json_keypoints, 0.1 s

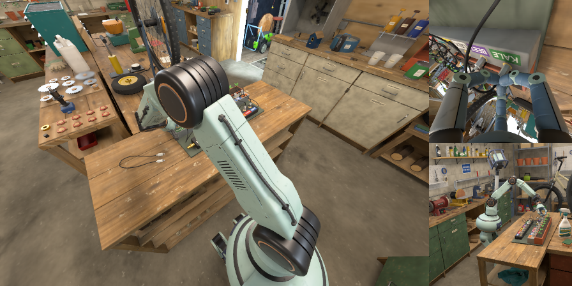R 619 -11 971, 46 -55 -70, 63 75 -18, 0, tips 0 -9 133, 5 3 131, -7 6 134. Base. Camera 34 165 1510, 50 -37 -78, -60 -80 0
{"arm": {"points": [564.0, 55.3, 1054.0, 612.6, -18.7, 972.4, 625.4, -3.4, 968.7], "thumb": [0.0, -9.0, 133.4], "index": [5.1, 2.8, 130.8], "middle": [-7.2, 6.1, 133.9]}, "base": [0.0, 0.0, 0.000]}

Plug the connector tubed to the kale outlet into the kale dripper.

{"arm": {"points": [565.1, 55.3, 1054.1, 608.8, -24.6, 974.0, 631.6, 2.6, 967.5], "thumb": [0.0, -20.1, 132.4], "index": [17.1, 9.8, 131.8], "middle": [-17.2, 10.1, 131.9]}, "base": [0.0, -0.2, 0.000]}
